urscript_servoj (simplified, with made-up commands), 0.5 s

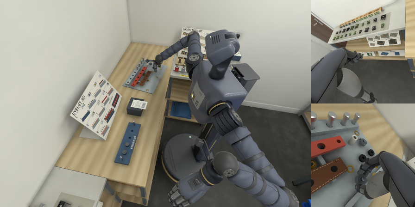R joints 76 111 -112 111 40 -66 115, 237 -661 47, 0 0 -100, -5 -100 0, 20, tips 15 29 124, 24 62 125, 6 65 125, -10 42 56, -22 42 51. L joints 127 111 -91 136 -98 94 -144, 328 441 316, 0 0 -100, -97 -26 0, 96, tips 15 12 123, 21 -106 124, 4 -106 125, -13 -107 122, -28 -104 102. Torso joints 700. Base. Camera 475 560 990, -13 -64 -76, -98 17 2
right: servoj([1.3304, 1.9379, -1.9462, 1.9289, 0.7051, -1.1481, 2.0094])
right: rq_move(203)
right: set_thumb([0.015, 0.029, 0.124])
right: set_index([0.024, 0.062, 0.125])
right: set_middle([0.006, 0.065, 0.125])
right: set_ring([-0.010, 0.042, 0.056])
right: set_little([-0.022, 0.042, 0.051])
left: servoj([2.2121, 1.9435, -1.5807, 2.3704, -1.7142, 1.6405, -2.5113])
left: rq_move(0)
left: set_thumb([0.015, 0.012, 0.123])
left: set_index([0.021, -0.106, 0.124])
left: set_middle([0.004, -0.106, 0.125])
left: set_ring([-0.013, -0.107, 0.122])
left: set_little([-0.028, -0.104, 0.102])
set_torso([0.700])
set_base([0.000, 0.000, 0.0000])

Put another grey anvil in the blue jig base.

right: servoj([1.3614, 1.9974, -1.7375, 2.1410, 0.7940, -1.3663, 1.8795])
right: rq_move(243)
right: set_thumb([0.017, 0.049, 0.117])
right: set_index([0.022, 0.051, 0.122])
right: set_middle([0.006, 0.054, 0.121])
right: set_ring([-0.010, 0.042, 0.057])
left: servoj([2.2140, 1.9382, -1.5768, 2.3670, -1.7104, 1.6452, -2.5102])
set_torso([0.698])
set_base([0.000, 0.000, -0.0001])
